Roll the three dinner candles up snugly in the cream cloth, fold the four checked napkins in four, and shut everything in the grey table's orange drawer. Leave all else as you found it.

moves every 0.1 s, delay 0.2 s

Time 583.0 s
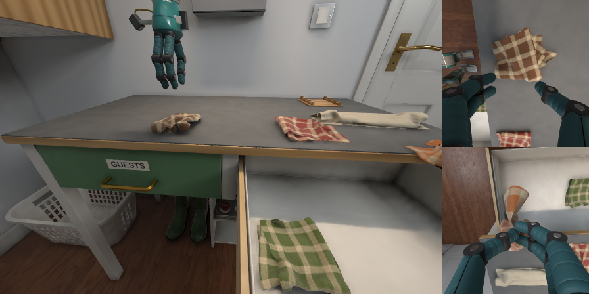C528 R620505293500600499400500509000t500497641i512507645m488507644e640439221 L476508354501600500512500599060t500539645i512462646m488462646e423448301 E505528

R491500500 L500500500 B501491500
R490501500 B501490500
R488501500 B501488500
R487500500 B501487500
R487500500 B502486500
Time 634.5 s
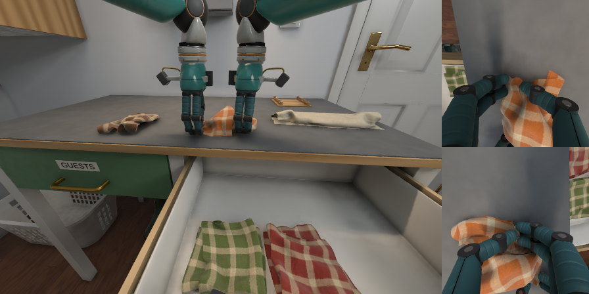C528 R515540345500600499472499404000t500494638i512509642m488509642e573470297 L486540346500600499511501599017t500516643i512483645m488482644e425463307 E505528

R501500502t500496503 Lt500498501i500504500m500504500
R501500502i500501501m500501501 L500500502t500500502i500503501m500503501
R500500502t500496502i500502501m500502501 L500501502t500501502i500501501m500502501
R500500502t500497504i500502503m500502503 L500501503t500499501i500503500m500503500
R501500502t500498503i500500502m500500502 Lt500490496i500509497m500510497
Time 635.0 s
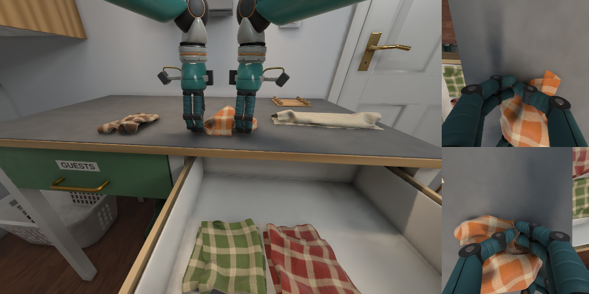C528 R516540346500600499472499404000t500491642i512509644m488508644e572470297 L486540347500600499511501599000t500505640i512493644m488492644e426463307 E505528

R501500503t500500502m500498501 L501500502t500485492i500514494m500514494
R501501503t500502501i500496500m500496500 L501500502t500485492m500514494
Rt500503501i500496500m500495500 L500501503i500513494m500514493
R501501502t500503501i500496500 Lt500485491
Rt500504501i500495500m500494500 L500501502m500514493
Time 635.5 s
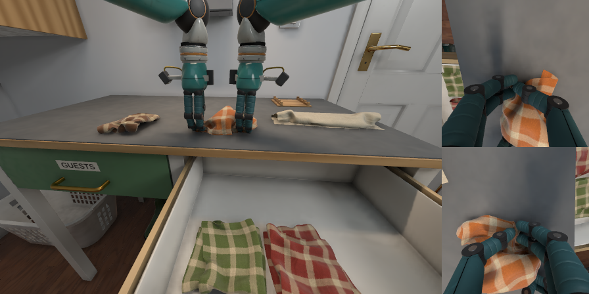C528 R516539347500600499472499404000t500492645i512509646m488508647e571470298 L486540348500600499511501599000t500504641i512495644m488493644e427463307 E505528

Rt500505500i500494499m500493499
Rt500501500i500493499m500492499
R500501501t500503498i500496498m500495498 L500499501
R500499501t500513494i500489495m500488494 L500497501
R500497501t500522488i500482491m500482490 L500495501
R501493500t500528483i500478488m500477487 L500493500
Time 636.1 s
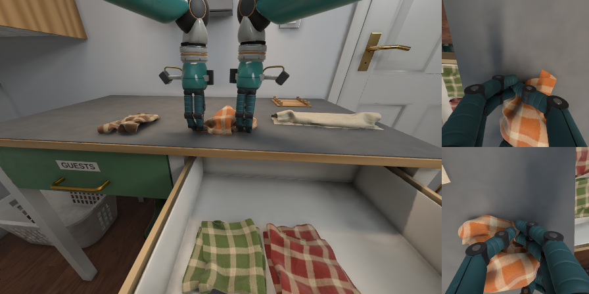C528 R516539348500600499472499404000t500492647i512507648m488506649e571470298 L486539349500600499511501599000t500504641i512496644m488494644e427463307 E505528

R502489499500499500500t500527484 L498489499
R503486497500497500500i500479489m500478488 L496487499t500484491
R505483496501495500500 L494484499500499500500
R506482495501495500500 L493482498501499500500
R506484495500495500500 L493483498501499500500i500512494m500514493
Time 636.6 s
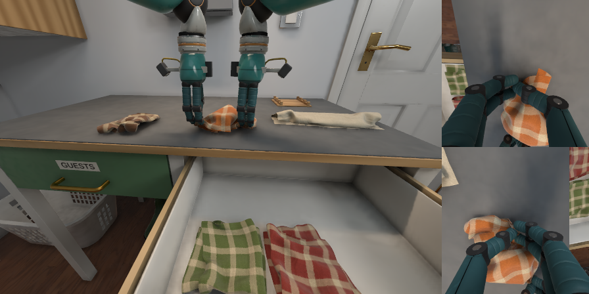C528 R517535347500600499473499404000t500495646i512505647m488505648e573467297 L486535349500600499511501599000t500504641i512496643m488494644e426461307 E505528

R505487496500495500500 L494487499
R502493498
L500498500
L500500500
hold
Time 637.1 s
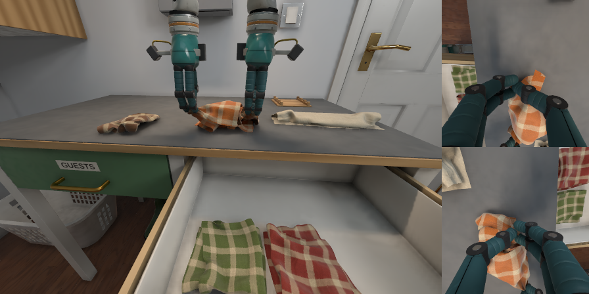C528 R519527345500600500482500402000t500495646i512505647m488505648e577463296 L483527348500600500510500600000t500504642i512496643m488494644e422457306 E505528

hold
R502494500 L499494500
R503488499500499500500 L498488500
R503483499500498500500 L497483500
R504482499500498500500 L496481500500499500500
R505479499500498500500 L496479500e497486497
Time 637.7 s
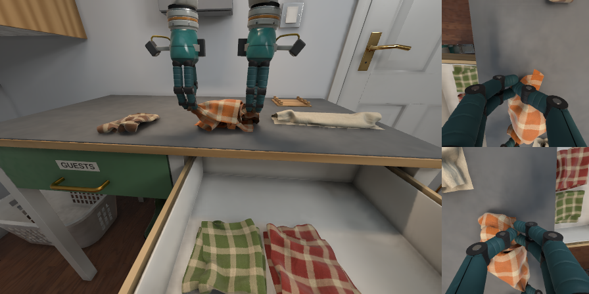C528 R520524345500600500482500402000t500495646i512505647m488505648e578461296 L482525348500600500510500600000t500504642i512496643m488494644e422455305 E505528

R505478499500498500500 L496478500
R504478499500498500500 L495477500
R504478499500498500500 L495478501
R504477499 L496477500
R504477500500498500500 L496477500
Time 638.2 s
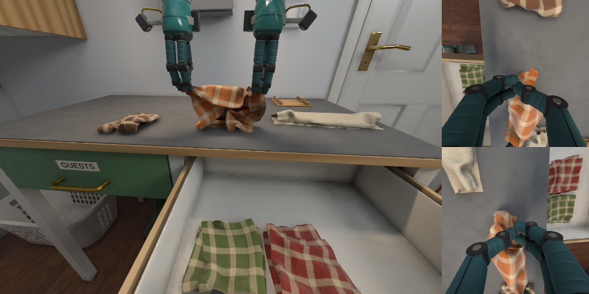C528 R522513345500600500486500401000t500495646i512505647m488505648e580456295 L480513348500600500509500600000t500504642i512496643m488494644e420449304 E505528

R504476500 L496476500
R503476499500498500500 L496476499
R503475499 L496476499
R503476499500499500500 L496476500
R503478500500499500500 L496478500
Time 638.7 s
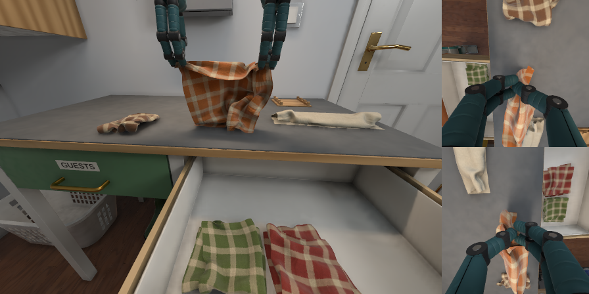C528 R524502344500600500489500401000t500495646i512505647m488505648e581450294 L478502348500600500509500600000t500504642i512496643m488494644e419443302 E505528

R502480500 L497480500
R501482500 L498482500
R501483500e496487498 L498483500
R501484499e497489498 L499484500
R501484499e497492499 L499485500
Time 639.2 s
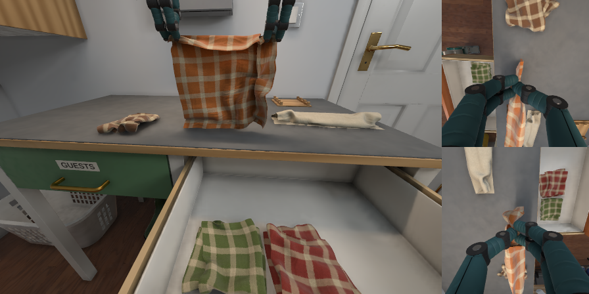C528 R526489344500600500491500400000t500495646i512505647m488505648e580444293 L476489348500600500509500600000t500504642i512496643m488494644e419439300 E505528

R501488500e497493499 L499487500
R500487500e497492499 L499487500
R500490500 L499490500
R500493500 L499493500
L500495500
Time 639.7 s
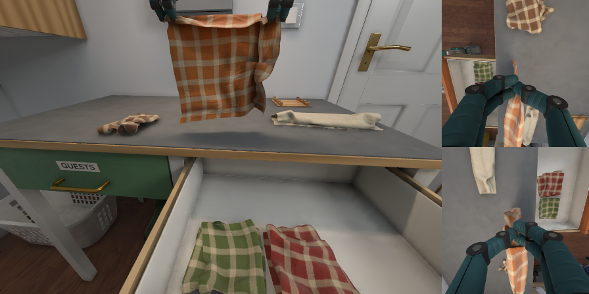C528 R526481344500600500491500400000t500495646i512505647m488505648e579439292 L475481348500600500509500600000t500504642i512496643m488494644e420436299 E505528

R500499500 L500499500
hold
hold
E500494
E500476
